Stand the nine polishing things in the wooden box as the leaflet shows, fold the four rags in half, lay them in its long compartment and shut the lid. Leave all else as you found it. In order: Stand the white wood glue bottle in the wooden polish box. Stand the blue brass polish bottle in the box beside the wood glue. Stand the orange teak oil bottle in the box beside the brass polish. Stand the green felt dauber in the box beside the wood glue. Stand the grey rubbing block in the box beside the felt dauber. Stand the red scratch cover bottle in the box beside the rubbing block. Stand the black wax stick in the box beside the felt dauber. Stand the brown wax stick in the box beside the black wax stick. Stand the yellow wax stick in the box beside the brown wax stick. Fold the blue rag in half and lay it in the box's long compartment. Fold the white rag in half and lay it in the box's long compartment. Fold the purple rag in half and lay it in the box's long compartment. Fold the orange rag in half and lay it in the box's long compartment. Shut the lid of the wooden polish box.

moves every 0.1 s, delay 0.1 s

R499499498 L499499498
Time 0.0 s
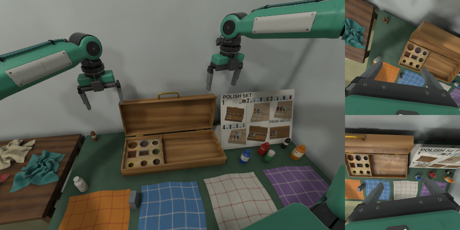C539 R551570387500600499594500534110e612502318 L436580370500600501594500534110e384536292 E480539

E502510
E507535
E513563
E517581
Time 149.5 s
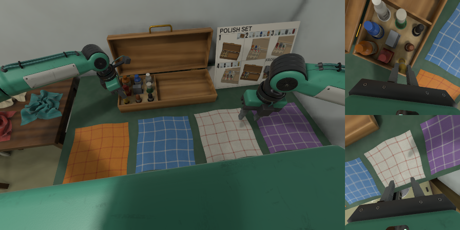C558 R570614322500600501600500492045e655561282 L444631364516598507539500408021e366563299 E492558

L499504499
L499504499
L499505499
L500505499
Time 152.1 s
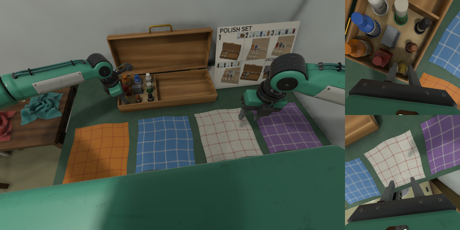C558 R570614322500600501600500492045e655561282 L445639364516598507539500408030e367566299 E492558

hold
hold
R497499499500499500500 L499497499
R495500498500498500500 L500493499
R492501498500497500500 L500489499
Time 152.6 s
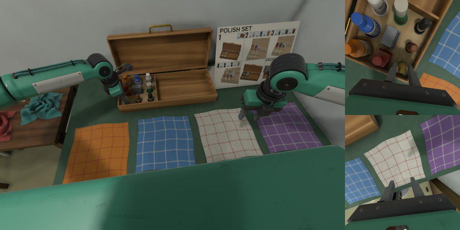C558 R569614322500600501600500493045e654561283 L444639364516598507539500408030e367566299 E492558

R489502498500495500500 L499485499
R486502498500492500500 L499481500
R484502498500490500500 L500478499
R482503497500489500500 L500476497
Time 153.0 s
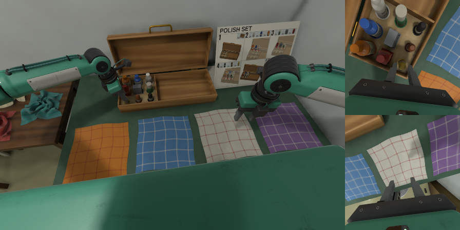C558 R565615321500600500600500501045e652564288 L445633364516598507539500408030e366564299 E492558

R481503497500487500500 L501475496
R481503497500486500500 L503477492
R481503498500485500500 L505480488500501500500e499490500
R481503498501485500500 L507485483500502501500e499490500
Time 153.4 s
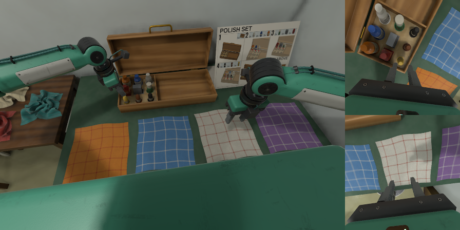C558 R556617320500600500597500523045e645571298 L446622362516598507539500408030e365558298 E492558

R482503497501484500500 L509491479500503501503
R482503497500483500500 L510496478499504502500
R482503498500483500500 L510499478499504502500
R482504498500482500500 L510502477499504502500
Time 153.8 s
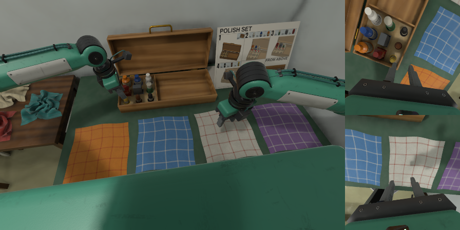C558 R549618320500600501590500544045e640575304 L449619354514599506535501406033e365557298 E492558

R481503497500482500500 L510503477499504502500
R481503497500482500500 L510502477500504502500
R482503497500482500500 L510502477500505502504
R482503497500482500500 L510502477499505502500e505498505
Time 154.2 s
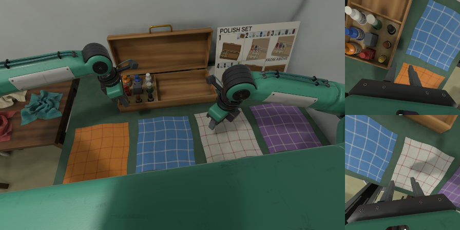C558 R541620319499600500574500567045e633579311 L454620345512599505529501404033e365557298 E492558

R481503498500482500500 L510502476499505503500
R482504498500482500500 L510502477499505503500
R482504497500482500500 L510502477499505502504
R482504497500483500500e482502514 L510502477499505502500
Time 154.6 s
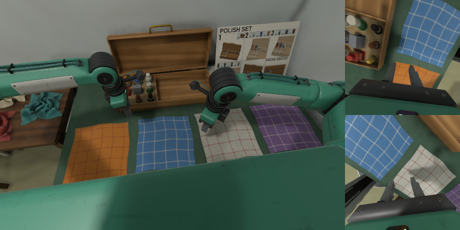C558 R532622318500600500550500587045e622583319 L459621333507600503521501402041e367557300 E492558

R483505498501484500500 L510503477499505503500
R484508498501484500500 L510503477499505503500
R485510497500484500500 L510503478499504502503
R487512498500485500500 L509506479500504502500
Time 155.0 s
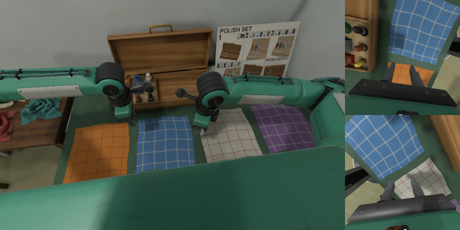C558 R525625317500600500529500596045e617584323 L462623325504600501514501401041e370558303 E492558

R488513498500486500500 L508510480500504502500
R490514498500487500500 L508514482499504501500
R492516498500489500500 L506518485499503501500
R494517498500490500500 L504521490e508510504
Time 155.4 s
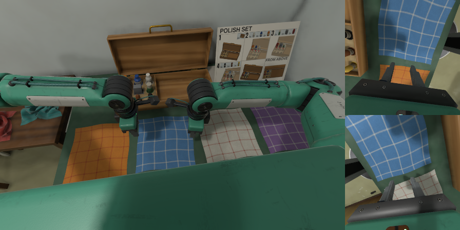C558 R520631317500600500507500600045e612587325 L466627316501600500508500400044e374561306 E492558

R496517499500491500500 L503522494500501501500
R498517500500494500500 L501522497
R500516499 L500521498
R500514499 L500519498
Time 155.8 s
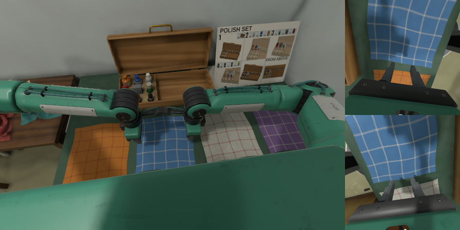C558 R518639317500600500494500600045e610590325 L468637314500600500506500400044e376566307 E492558

R500511499 L500515499
R500508499 L500511499
R500505499 L500507499
R500502499
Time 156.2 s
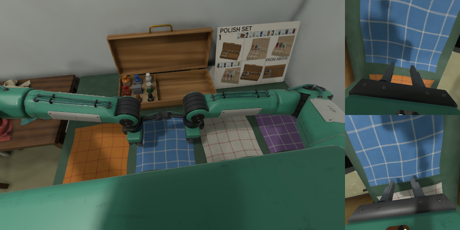C558 R518645317500600500494500600045e610593323 L468645313500600500506500400044e377571306 E492558

hold
hold
R500501499 L500502499
R500504499 L500505500
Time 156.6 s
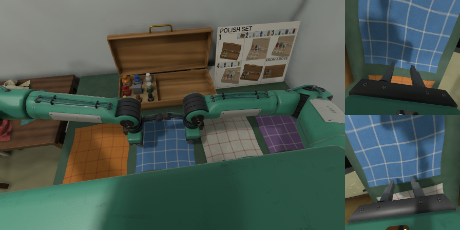C558 R518645317500600500494500600045e610593323 L468645313500600500506500400044e377571306 E492558

R501508499 L501508500
R501510499501500500500 L502509500
R501511499 L502510500
R501511499 L501511500
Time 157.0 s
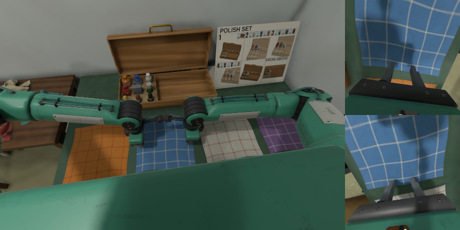C558 R518650317500600500494500600045e611595322 L468650314500600500506500400044e378573306 E492558

R501508499 L500509500
R500505499 L500505499
L500502499
hold
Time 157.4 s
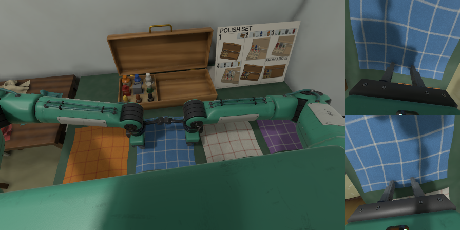C558 R518653317500600500494500600045e611596321 L468653314500600500506500400044e378575306 E492558

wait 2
R500500499 L500500499
R500502499 L500502499
R500502499 L500502499
R500502499 L500502499
